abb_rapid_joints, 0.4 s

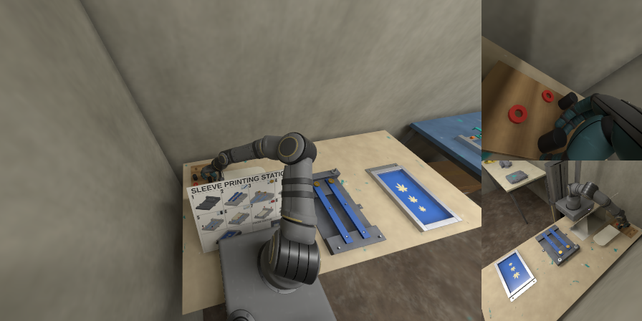R joints 26 59 49 100 -30 15 -36, 502 196 33, 0 0 -100, 47 88 0, 36, tips 13 15 104, 18 63 105, 4 64 105. Torso joints 589. Base. Camera 15 142 737, 62 -14 -77, -22 -98 0
MoveAbsJ [26.0,58.8,49.3,100.4,-30.4,15.1,-35.7], vmax, fine, tool0;
g_MoveTo 36.2;
Set_thumb [12.7,14.7,104.3];
Set_index [17.7,63.4,105.1];
Set_middle [3.5,63.5,104.9];
Set_torso [589.1];
Set_base [0.0,0.0,0.0];

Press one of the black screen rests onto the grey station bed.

MoveAbsJ [25.9,58.9,49.1,100.4,-30.4,14.9,-35.7], vmax, fine, tool0;
g_MoveTo 27.6;
Set_thumb [12.7,19.7,104.3];
Set_index [17.7,59.3,105.1];
Set_middle [3.5,59.4,104.9];
